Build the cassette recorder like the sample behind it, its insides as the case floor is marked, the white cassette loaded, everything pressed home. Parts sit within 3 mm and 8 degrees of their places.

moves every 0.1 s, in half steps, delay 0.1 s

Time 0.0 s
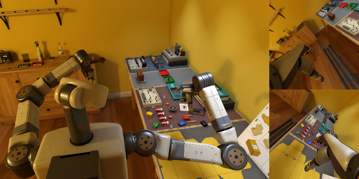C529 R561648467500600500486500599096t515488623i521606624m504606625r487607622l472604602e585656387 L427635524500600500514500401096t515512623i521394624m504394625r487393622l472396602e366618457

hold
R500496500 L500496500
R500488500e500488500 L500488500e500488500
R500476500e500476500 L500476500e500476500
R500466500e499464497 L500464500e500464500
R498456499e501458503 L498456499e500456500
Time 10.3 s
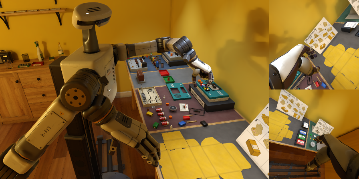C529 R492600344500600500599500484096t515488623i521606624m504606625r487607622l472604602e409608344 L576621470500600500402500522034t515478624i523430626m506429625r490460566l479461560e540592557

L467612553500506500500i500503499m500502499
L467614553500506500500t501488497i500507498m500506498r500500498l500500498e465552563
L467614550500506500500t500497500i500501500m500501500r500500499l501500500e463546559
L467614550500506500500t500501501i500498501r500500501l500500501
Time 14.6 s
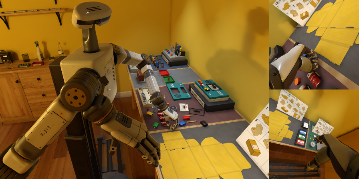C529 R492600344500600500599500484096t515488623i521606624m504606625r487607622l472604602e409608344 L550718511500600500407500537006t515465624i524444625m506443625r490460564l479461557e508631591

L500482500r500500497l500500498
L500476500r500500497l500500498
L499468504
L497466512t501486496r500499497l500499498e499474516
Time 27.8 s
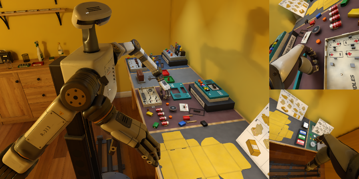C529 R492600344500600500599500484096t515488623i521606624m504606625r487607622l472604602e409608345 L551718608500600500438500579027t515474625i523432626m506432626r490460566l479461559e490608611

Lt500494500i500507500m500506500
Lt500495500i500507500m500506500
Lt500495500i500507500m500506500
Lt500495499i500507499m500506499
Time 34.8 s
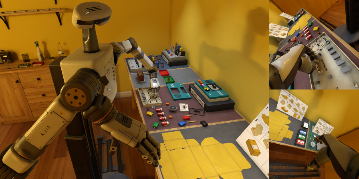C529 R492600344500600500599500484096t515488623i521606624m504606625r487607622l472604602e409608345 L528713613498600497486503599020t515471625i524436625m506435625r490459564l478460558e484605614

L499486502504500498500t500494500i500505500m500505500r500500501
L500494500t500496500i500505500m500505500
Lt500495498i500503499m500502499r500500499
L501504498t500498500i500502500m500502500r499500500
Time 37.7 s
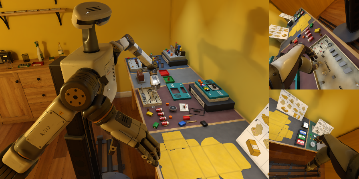C529 R492600344500600500599500484096t515488623i521606624m504606625r487607622l472604602e409608344 L529706611501600500488500599022t515471624i524435626m506434626r490460566l478461559e479599616

L561502413499526502500i500486499e554518483
L569510400500530500500e570520475
L574512393501532498500t500502500
L573512390500532500500
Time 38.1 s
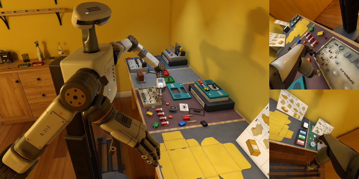C529 R492600344500600500599500484096t515488623i521606624m504606625r487607622l472604602e409608344 L539706597500600499502501600066t515493624i524412626m506412626r490460566l478461559e488602613

L572512392500532500500
L568512401500530500500
L562510411500526500500
L546508435500520500500
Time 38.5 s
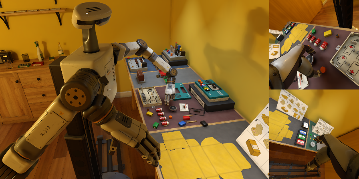C529 R492600344500600500599500484096t515488623i521606624m504606625r487607622l472604602e409608344 L555709573500600500527500596068t515495625i524411625m506411625r490460566l478461559e505608603

L530506455500514500500
L516504477
hold
hold
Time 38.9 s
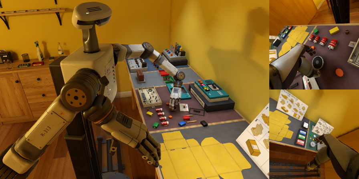C529 R492600344500600500599500484096t515488623i521606624m504606625r487607622l472604602e409608344 L562710563500600500537500593068t515495625i524411625m506411625r490460566l478461559e513611596

hold
hold
L500502500
L500506500500502500500
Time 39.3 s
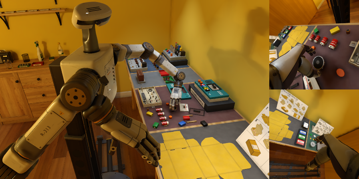C529 R492600344500600500599500484096t515488623i521606624m504606625r487607622l472604602e409608344 L562710563500600500537500593068t515495625i524411625m506411625r490460566l478461559e513611595

L500512500
L500516500
L500520500
L500520500
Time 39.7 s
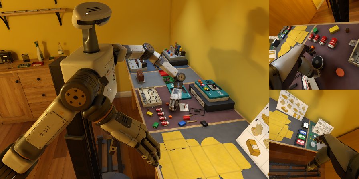C529 R492600344500600500599500484096t515488623i521606624m504606625r487607622l472604602e409608344 L562712563500600500538500593068t515495625i524411625m506411625r490460566l478461559e514613594

L500516500
L500508500t500496500i500506500m500505500
hold
Lt500496500i500506500m500505500
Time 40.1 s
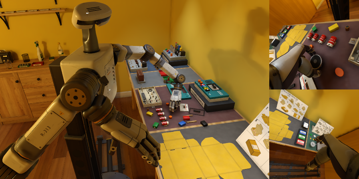C529 R492600344500600500599500484096t515488623i521606624m504606625r487607622l472604602e409608344 L562715563500600500538500593066t515494625i524413625m506413626r490460566l478461559e515615593

Lt500496500i500505500m500505500
Lt500496500i500505500m500505500
Lt500496500i500505500m500505500
Lt500501500i499500500m500505500
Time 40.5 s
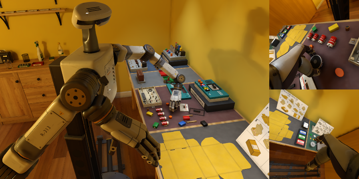C529 R492600344500600500599500484096t515488623i521606624m504606625r487607622l472604602e409608344 L562715563500600500538500593054t515489625i524420625m506420626r490460566l478461559e515615593

Lt500500499i499500500m500501500
Lt501489499i499505500m500504499r500500499l501500499
Lt501477497i500511499m500508497r500500497l501500497
Lt502471495i499514498m500513496
L500498500r500500497l501500497
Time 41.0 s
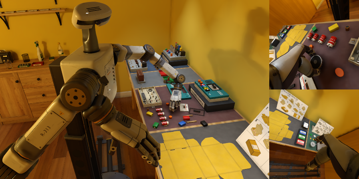C529 R492600344500600500599500484096t515488623i521606624m504606625r487607622l472604602e409608344 L562715563500600500538500593051t515488624i523422626m506422625r490460564l479461558e515615593

L500492500t502471494i498516497m500514496r500500497l501499497
L500484500
L499476502r500500497l500500498
L499468504500502500500l500500498
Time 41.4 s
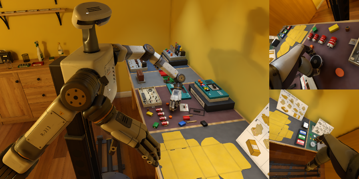C529 R492600344500600500599500484096t515488623i521606624m504606625r487607622l472604602e409608344 L562714563500600500538500593050t515487624i524422625m506422625r490460561l479460554e514614594

L495464511500506500500r500499497
L487468527500516500500
L476474547500526500500l500499499
L465480570500540500500
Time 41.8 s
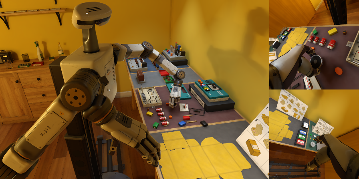C529 R492600344500600500599500484096t515488623i521606624m504606625r487607622l472604602e409608344 L561707565500600500542500591049t515487624i524422625m506422625r491459558l479460552e512610597

L457486589500552500500r499499499l500499499
L450492604500560500500
L446494610502564501500e489488512
L446494610502564501500r500498499l500499499
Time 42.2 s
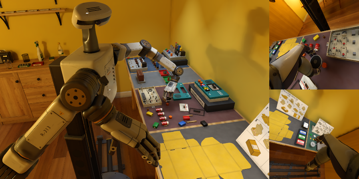C529 R492600344500600500599500484096t515488623i521606624m504606625r487607622l472604602e409608344 L553704582501600500570500572049t515487624i524422625m506422625r490459557l479459551e509608600

L446494613502566501500
L443494614501566503500
L444494612502566501500
L446494610502564501500
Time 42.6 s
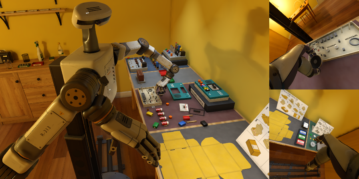C529 R492600344500600500599500484096t515488623i521606624m504606625r487607622l472604602e409608344 L543703602501600500592500540049t515487624i524422625m506422625r490457556l478458551e505605604

L444496612500564500500
L448496610500562500500
L451498602502560501500
L460504582503550499500
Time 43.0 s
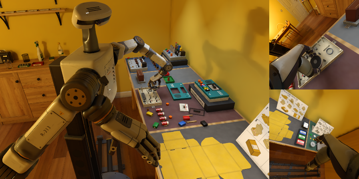C529 R492600344500600500599500484096t515488623i521606624m504606625r487607622l472604602e409608344 L531702627500600499600500492049t515487624i524422625m506422625r490457556l478458551e496602609

L471510562503538499500
L482518538500524500500
L491524521500512500500
L497524508
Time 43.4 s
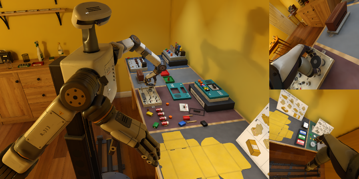C529 R492600344500600500599500484096t515488623i521606624m504606625r487607622l472604602e409608345 L525704640500600499593500464049t515487624i524422625m506422625r490457556l478458551e490601612

L499520502
L500514500
L501510498
hold
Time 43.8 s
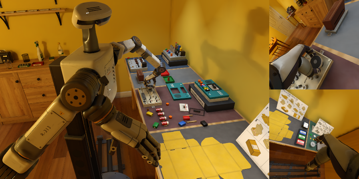C529 R492600344500600500599500484096t515488623i521606624m504606625r487607622l472604602e409608344 L524708641500600499593500463049t515487624i524422625m506422625r490457556l478458551e492603611

hold
hold
L501500498504500508500
L502502497507500514500
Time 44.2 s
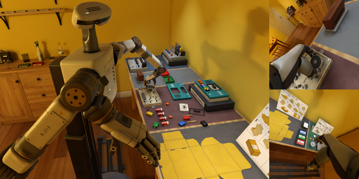C529 R492600344500600500599500484096t515488623i521606624m504606625r487607622l472604602e409608344 L524709641500600500593500463049t515487624i524422625m506422625r490457556l478458551e493603610

L505506496510500521500
L505506496512500522500
L505506496509500516500
L504506498504500508500
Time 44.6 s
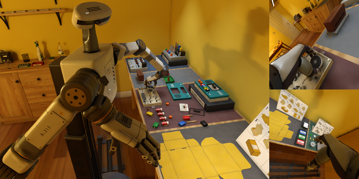C529 R492600344500600500599500484096t515488623i521606624m504606625r487607622l472604602e409608344 L525710641486599507592515463049t515487624i524422625m506423625r490457556l478458551e500608606

L504504498
L505502496
L507500497499500497500
L507502497497500493500
